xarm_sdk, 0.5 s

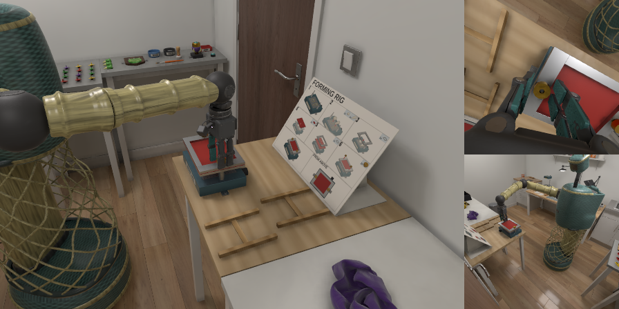R 825 -82 121, 0 -1 -100, -69 72 -1, 39. Base. Camera 1048 -918 706, -18 81 -55, 98 22 0
arm.set_servo_cartesian([824.5, -82.1, 120.7, -179.5, -0.2, -136.2])
arm.set_gripper_position(296)
base.move(0.0, 0.0, 0.0)

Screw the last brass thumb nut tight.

arm.set_servo_cartesian([824.6, -82.1, 120.7, -179.4, 0.1, -173.8])
arm.set_gripper_position(89)
